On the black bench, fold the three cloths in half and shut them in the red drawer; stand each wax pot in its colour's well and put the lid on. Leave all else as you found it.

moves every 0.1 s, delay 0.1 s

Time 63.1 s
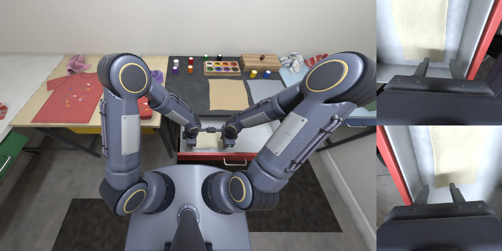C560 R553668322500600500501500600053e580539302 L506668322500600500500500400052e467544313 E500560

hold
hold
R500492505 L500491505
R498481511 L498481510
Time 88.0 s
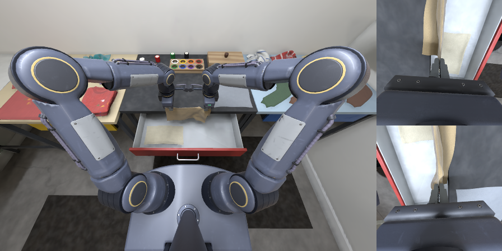C560 R525634359500600506500494600002e566536302 L477634359500600506499506400002e435537302 E500560

hold
hold
hold
hold
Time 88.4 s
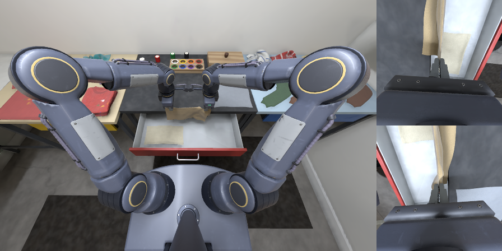C560 R525634359500600506500494600002e566536302 L477634359500600506499506400002e435537302 E500560

hold
hold
hold
hold
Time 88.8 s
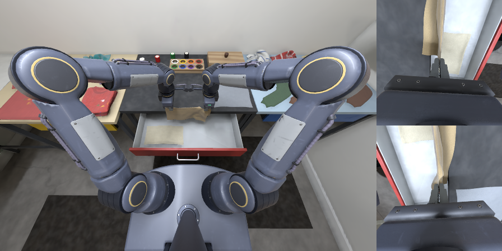C560 R525634359500600506500494600002e566536302 L477634359500600506499506400002e435537302 E500560

R501501499 L501501499
R506502497 L506502497
R512503496 L512503496
R518503494 L517503494
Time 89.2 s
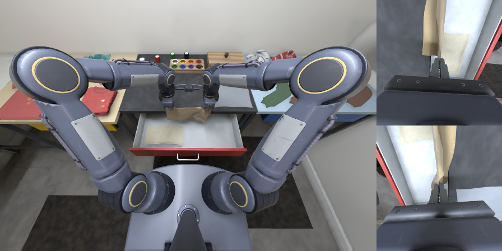C560 R526634358500600506500494600002e567536301 L478634358500600506500506400002e435537302 E500560

R521504493 L521504493
R522505493 L523505493
R523506493 L523506494
R523506494 L522506494
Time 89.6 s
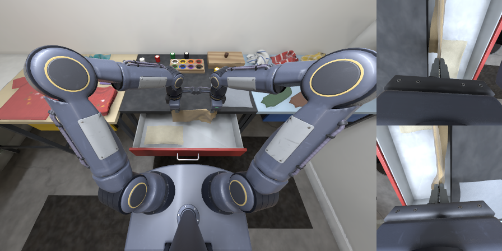C560 R534636356500600506500494600002e571535298 L487636356500600506499506400002e440537305 E500560

R521507495 L520506495
R516508499 L516508499
R513511503499500499500 L514511503
R512513506 L512514506
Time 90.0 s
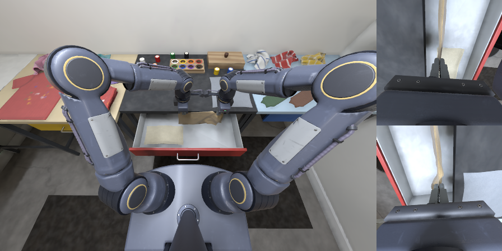C560 R543639354500600506500494600002e575535296 L495638355500600506499506400002e445539308 E500560

R511514507 L511515506
R510515507 L510514507500500500500
R510516507501500500500 L509515507
R508516506 L507516506
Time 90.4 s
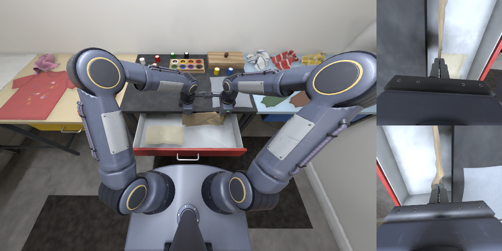C560 R548645358500600505500495600002e575538300 L501645358500600505499505400002e450543313 E500560

R506516503 L506517503
R503517497 L503517497
R501517490 L500517490
R500518484 L499518485
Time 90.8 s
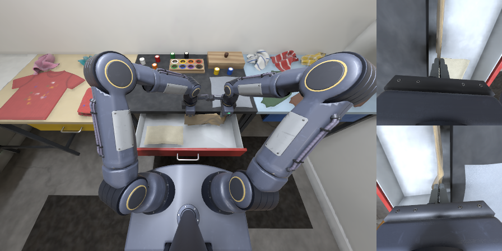C560 R551652359500600505500495600002e576540304 L503652359500600505499505400002e454547317 E500560

R499519481 L499520481
R499519481 L499519480
R499518481 L499518481
R499517481 L500517481
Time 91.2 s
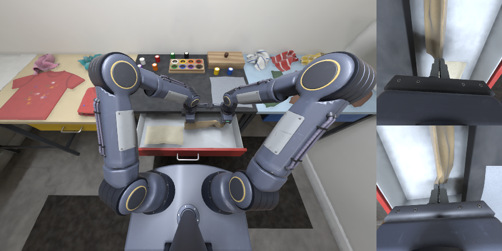C560 R551660352500600506500494600002e575541305 L503660352500600506499506400002e457547317 E500560

R500516481499500500500 L500517481499500500500
R500516481 L499516482
R499516482499500500500 L499515482
R499515482 L499515481499500500500
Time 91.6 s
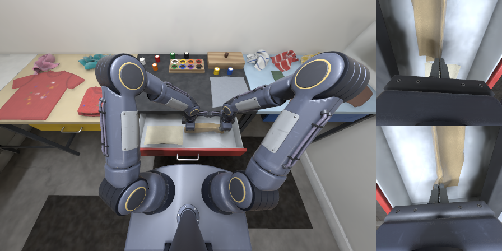C560 R551667344500600505500495600002e574542307 L503667344500600505500505400002e460548317 E500560

R499513483499500500500 L499514483
R499513483 L500513484499500500500
R499512484498500500500 L500512484498500500500
R500511485 L499511485498500500500
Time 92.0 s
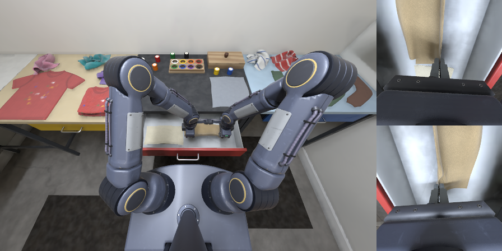C560 R551673337500600503500497600002e571543310 L503673337500600503500503400002e465549318 E500560

R500511486498500500500 L499511486498500500500
R499509488 L500509487
R500507490499500500500 L500507490499500500500
R500504493 L499504494
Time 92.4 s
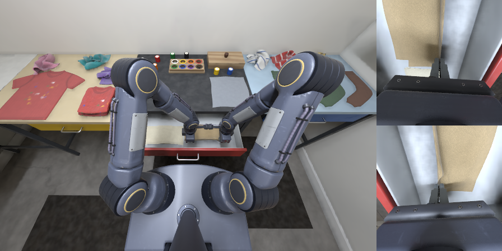C560 R551677331500600501500499600002e568545313 L503677331500600501499501400002e468550318 E500560

hold
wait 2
R500501499500500500514 L500501499500500500515
R499502499500500500531 L500502499500500500531
hold
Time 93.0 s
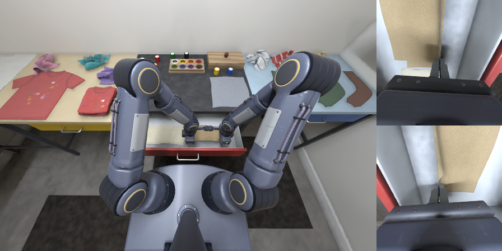C560 R551678329500600500500500600002e567545313 L503678330500600500500500400002e469551318 E500560

R500501499500500499534 L499501499500500500534
R500494499 L499494499
R499486500500500500512 L499486500500500500521
R499479500 L500479500
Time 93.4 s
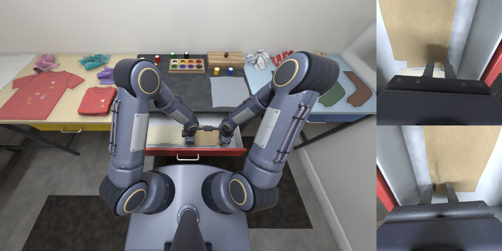C560 R551677329500600500500500600036e567544313 L503677329500600500500500400032e468550318 E500560

R500476500500500500503 L500476500500500500503
R500474501 L499474501
R499474501500500500503 L499474501500500500503
R499478501 L500478501
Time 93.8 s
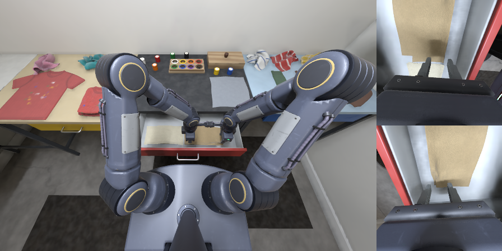C560 R551667330500600500500500600041e573539303 L503667330500600500500500400041e461544314 E500560

R500484500 L500484500
R500491500 L500491500
hold
hold
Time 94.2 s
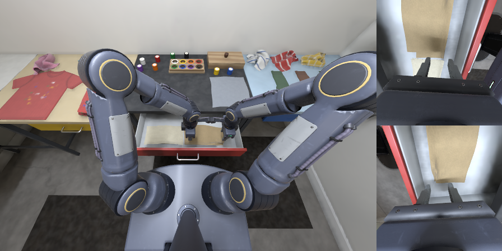C560 R551659331500600500500500600044e576535296 L503659331500600500500500400044e457541311 E500560

hold
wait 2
L499507504500501500500
L500515509500502500497
L501522514500502500500
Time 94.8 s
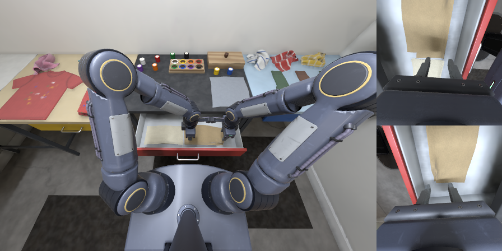C560 R551659331500600500500500600044e576535296 L503660332500600500499500400044e457542312 E500560

L501525516500503500500
L500526517501503500500
L500527516501502500500
L501525513500502499500
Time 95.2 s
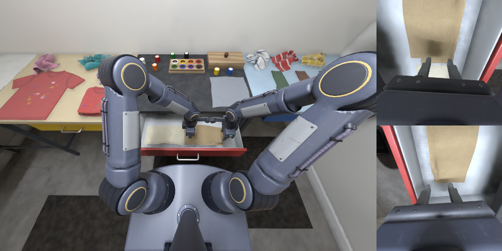C560 R551659330500600500500500600044e576535296 L504671339499600500495500400041e461550319 E500560

L500521511500502499500
L499516506
L500511501
L500508499
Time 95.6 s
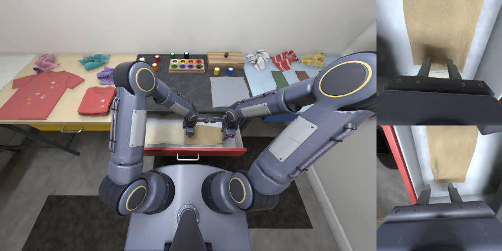C560 R551659330500600500500500600044e576535296 L504680343500600500492500400041e464557325 E500560

L500508499
L500507500
L500505500
L499503499500500500497
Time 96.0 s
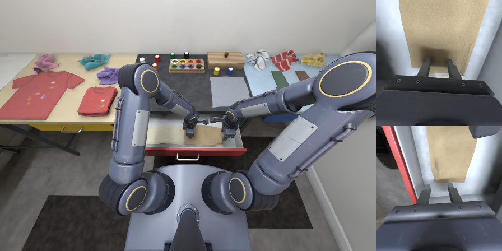C560 R551659330500600500500500600044e576535296 L504683344500600500493500400041e465559326 E500560

hold
hold
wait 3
L499503497
L498503496500499500500
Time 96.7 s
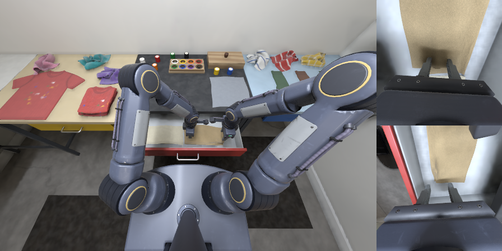C560 R551659331500600500500500600044e576535296 L504683344500600500493500400038e465559326 E500560

L497503495500498500500
L497503494500497500500
L497503493500497500500
L497503493500498500500
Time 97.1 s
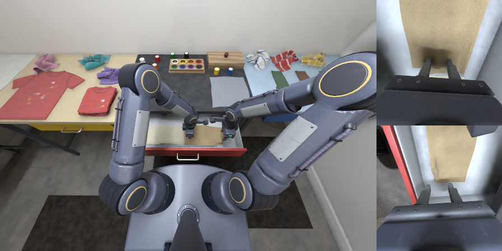C560 R551659331500600500500500600044e576535296 L504683342500600500495500400038e466558325 E500560

L497503494500498500500
L497503495500498500500
hold
hold
